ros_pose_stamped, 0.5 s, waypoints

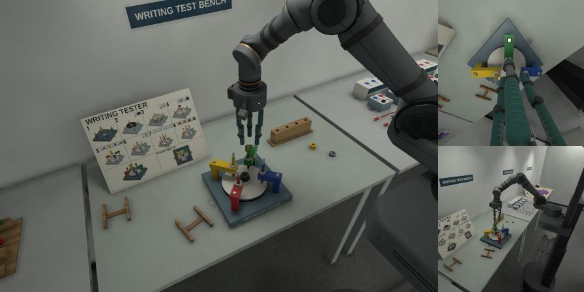R 575 206 206, 0 -1 -100, -1 -100 1, 40. Base. Camera -19 559 786, 70 -28 -66, -43 -90 -7
pose: {position: {x: 0.5746, y: 0.2063, z: 0.2060}, orientation: {x: 1.000, y: -0.005, z: 0.001, w: 0.004}}
gripper: {position: 0.0404}
base: {forward: 0.0000, left: 0.0000, turn_left: 0.000}

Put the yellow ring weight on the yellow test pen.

pose: {position: {x: 0.5797, y: 0.1114, z: 0.1970}, orientation: {x: 1.000, y: -0.005, z: -0.004, w: 0.004}}
gripper: {position: 0.0414}
base: {forward: 0.0000, left: -0.0001, turn_left: 0.000}
